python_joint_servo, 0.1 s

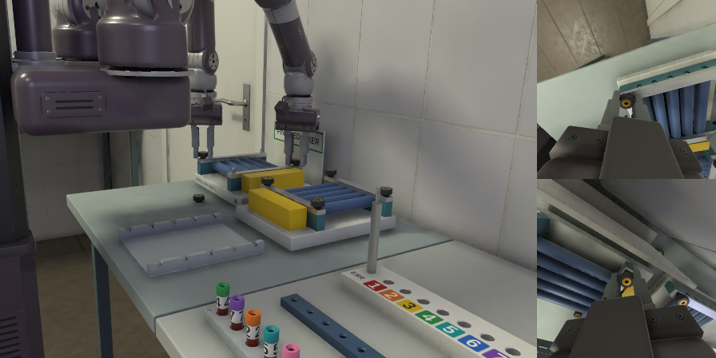R joints -31 61 19 56 0 44 -10, 501 79 83, 0 0 -100, 67 -74 1, 25. L joints 12 27 41 110 15 1 35, 333 244 83, 0 -1 -100, 88 -47 1, 24. Torso joints 837. Base. Camera -159 -872 339, 51 82 -25, 86 -52 3
right.servo_j([-0.549, 1.071, 0.328, 0.978, -0.008, 0.761, -0.180])
right.gripper.move(0.025)
left.servo_j([0.202, 0.475, 0.723, 1.915, 0.269, 0.025, 0.612])
left.gripper.move(0.024)
torso.move(0.837)
base.move(0.000, 0.000, 0.000)

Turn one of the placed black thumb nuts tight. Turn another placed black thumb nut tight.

right.servo_j([-0.549, 1.064, 0.334, 0.984, -0.006, 0.749, 0.326])
right.gripper.move(0.017)
left.servo_j([0.205, 0.379, 0.870, 1.818, 0.155, 0.068, 0.218])
left.gripper.move(0.016)
